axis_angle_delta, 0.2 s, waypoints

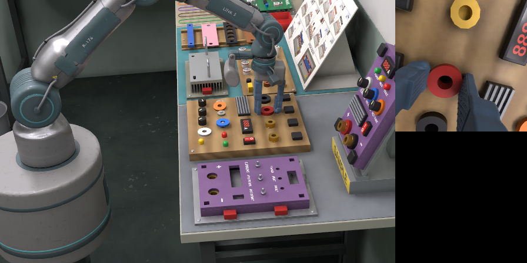R 644 -35 836, -8 2 -100, -95 29 8, 38. Base. Camera 2 -1546 1827, 24 81 -54, 94 -33 -7

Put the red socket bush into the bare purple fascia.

position: -0.1 0.0 0.4; rotation: 0.56 -0.12 -0.82 0.3; gripper: 2.8
base: 0.1 0.1 0.0
